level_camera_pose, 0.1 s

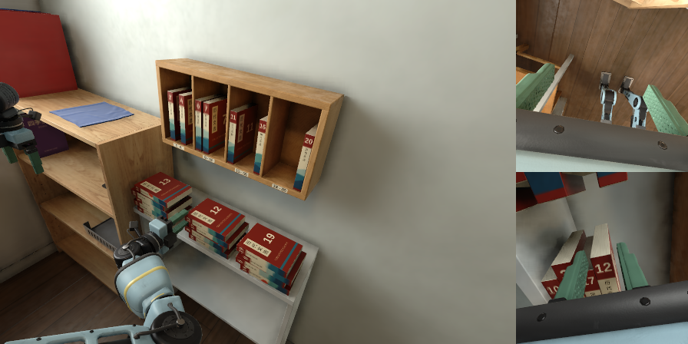R -184 601 637, 49 1 87, 0 -100 0, 37. L -679 463 670, 0 100 0, 93 0 -36, 110. Base. Camera 685, 6 52 85, 99 -12 0
R454650409549501587500400500037 L330616417500600500593500464110 B500500500

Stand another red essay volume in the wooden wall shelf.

R456650413
